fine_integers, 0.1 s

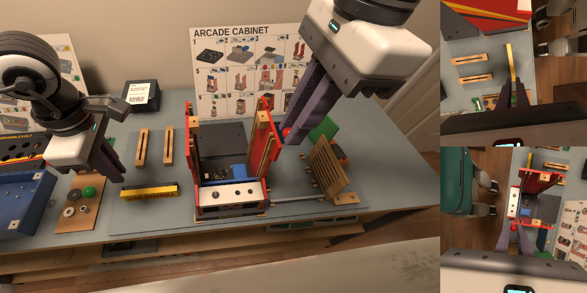R 329 -151 308, 0 13 -99, 100 -3 0, 19. L 381 186 155, -1 0 -100, -100 3 1, 12. Base. Head -8 54. Camera 143 -10 547, 58 -8 -81, -14 -99 0
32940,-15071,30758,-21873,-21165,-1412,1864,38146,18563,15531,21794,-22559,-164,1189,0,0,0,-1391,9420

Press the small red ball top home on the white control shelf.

32645,-10696,29156,-21823,-21132,-1489,0,40270,18670,15331,21831,-22598,-56,1189,0,5,2,-1396,9420
